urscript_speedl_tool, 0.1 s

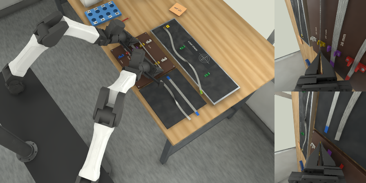R 118 1092 669, 60 60 53, -43 80 -41, 2. L -1 1093 856, 60 59 54, -45 81 -38, 2. Camera 1919, 0 89 45, 100 0 0

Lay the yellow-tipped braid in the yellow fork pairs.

speedl(in_tool([-0.005, -0.006, 0.010, 0.00, 0.00, 0.00]), a=5) # right
rq_move(253) # right
speedl(in_tool([0.002, -0.024, 0.008, 0.05, -0.01, -0.01]), a=5) # left
rq_move(255) # left
